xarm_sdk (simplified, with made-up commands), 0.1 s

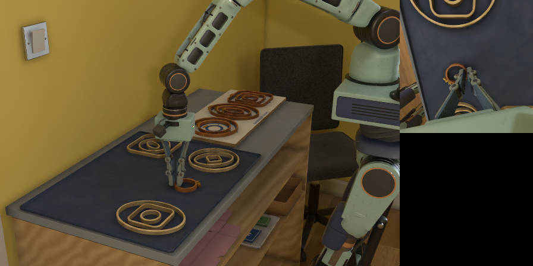R 454 380 29, 0 0 -100, 96 26 1, 7. Base. Camera -189 1521 693, 41 -83 -38, -89 -45 0
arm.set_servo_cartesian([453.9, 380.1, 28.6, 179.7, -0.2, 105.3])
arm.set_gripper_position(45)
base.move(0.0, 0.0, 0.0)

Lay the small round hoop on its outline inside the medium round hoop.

arm.set_servo_cartesian([453.9, 380.1, 36.6, 179.6, -0.2, 105.3])
arm.set_gripper_position(1)
